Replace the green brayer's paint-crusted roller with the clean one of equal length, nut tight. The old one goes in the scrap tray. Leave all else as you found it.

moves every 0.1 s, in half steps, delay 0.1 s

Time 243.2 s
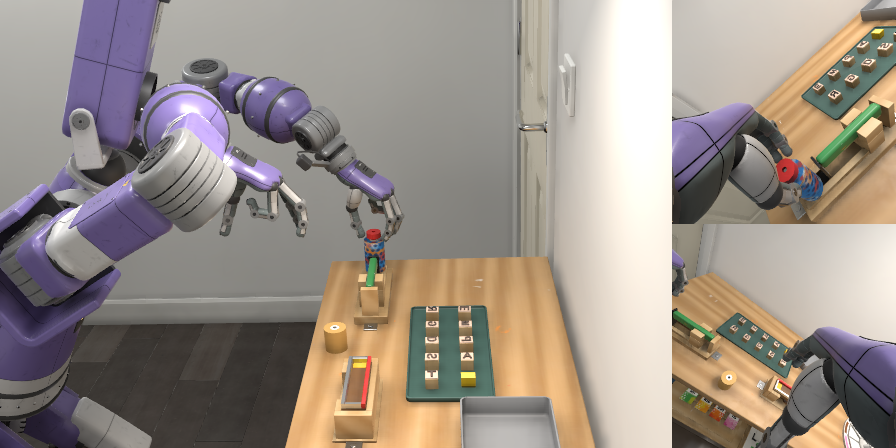C523 R463636573500600500600500492096t515488623i524605624m506606625r490540566e451589500 L506673646500600500408499539033t515477624i523429625m506429626r490460566e427612702

L501500503500584500500e521518495
L500500500500588500500
L498500499498594499500
L501498498498604499500
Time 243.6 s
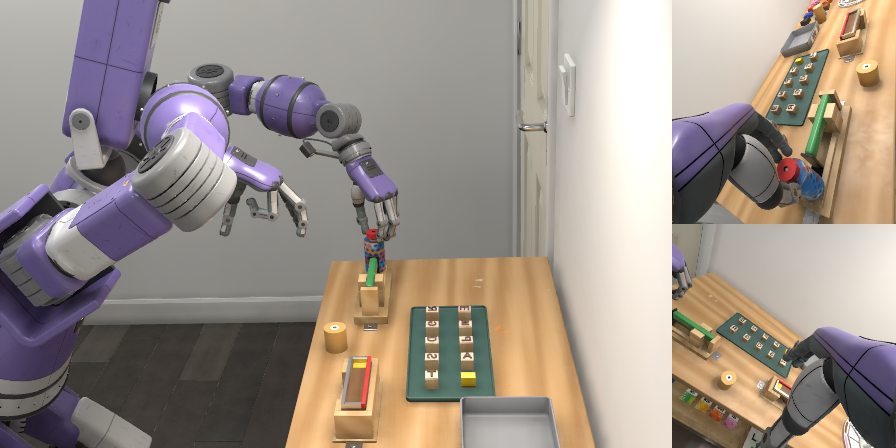C523 R463636573500600500600500492096t515488623i524605624m506606625r490540566e451589500 L506674646500600501444499583033t515477624i523429625m506429626r490460566e431614701

L501500498500606500500
L501500498500608500500e583500443
L501500498500612500500
L501502498500610500500
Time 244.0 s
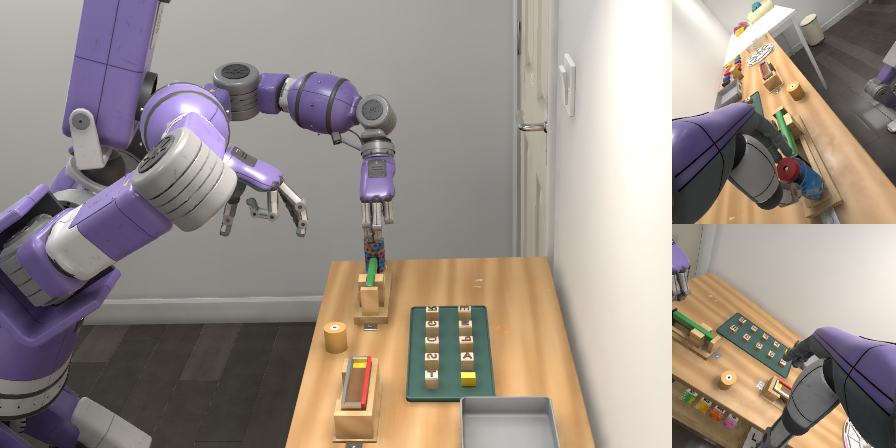C523 R463636573500600500600500492096t515488623i524605624m506606625r490540566e451589500 L507673646500600500515500599033t515477624i523429625m506429626r490460566e446613692

L501500498500610500500
L500500500502610501500
L499500502503610499500
L499502502503612499500
